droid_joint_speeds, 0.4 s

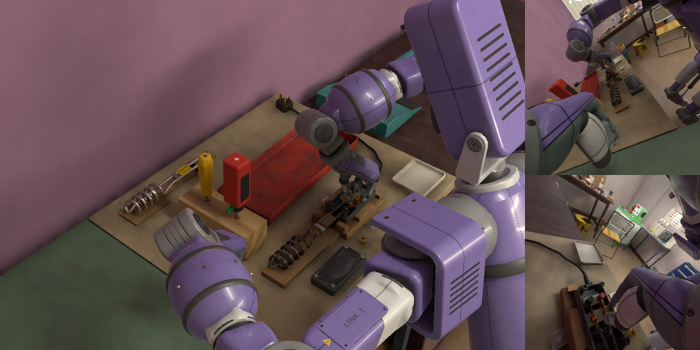R joints 130 12 -108 95 117 -106 -150, 403 -51 908, -1 0 -100, -64 -77 0, 3, tips 16 34 124, 16 59 125, 6 45 62, -10 44 55. L joints 109 106 -73 119 126 -73 -59, 329 359 982, 0 0 -100, -36 93 0, 0, tips 21 -44 80, 17 -46 124, 6 -44 75, -10 -40 66. Torso joints 374. Base. Camera -335 856 1926, 58 -50 -64, -64 -77 2

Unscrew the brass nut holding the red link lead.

[-0.02, 0.00, -0.01, 0.01, -0.02, 0.01, 0.00, 1.00, 0.000, 0.000, 0.000, 0.000, 0.000, 0.000, 0.000, 0.000, 0.000, 0.000, 0.000, 0.000, 0.00, 0.00, 0.00, 0.00, 0.00, 0.00, 0.00, 1.00, 0.000, 0.000, 0.000, 0.000, 0.000, 0.000, 0.000, 0.000, 0.000, 0.000, 0.000, 0.000, 0.000, 0.000, 0.000, 0.000]
